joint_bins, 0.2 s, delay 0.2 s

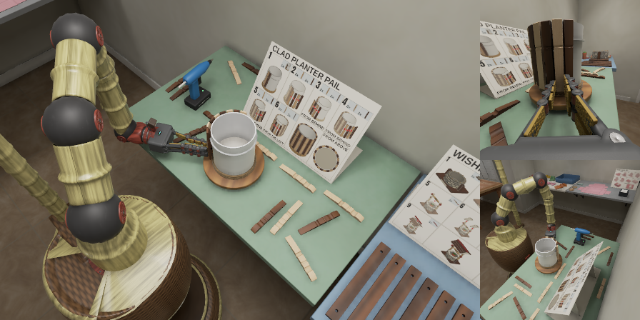R joints -51 36 31 112 -68 90 -1, 422 77 70, 49 -87 -1, -87 -49 0, 18. Torso joints 126. Base. Camera 23 -472 1001, 40 38 -83, 69 -72 0

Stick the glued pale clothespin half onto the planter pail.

129 128 128 128 127 128 128 30 128 128 128 128
